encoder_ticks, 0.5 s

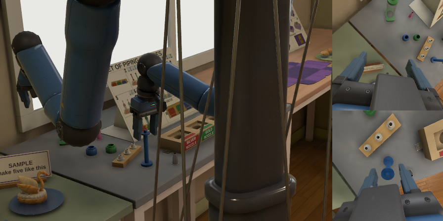R joints -20 8 100 -2 -98 10, 492 -73 969, 17 3 -99, 17 -98 0, 52. L joints 5 16 107 17 -97 -29, 600 199 1092, 44 -25 -86, -50 -86 0, 94. Torso joints 817. Base. Camera -852 582 1554, 83 -45 -33, -49 -87 -3
1822,2134,3190,2031,930,2157,52,2108,2233,3262,2240,942,1713,94,817,0,0,2048

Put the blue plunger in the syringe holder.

1822,2135,3191,2031,928,2157,0,2107,2237,3258,2235,938,1718,54,817,0,0,2048
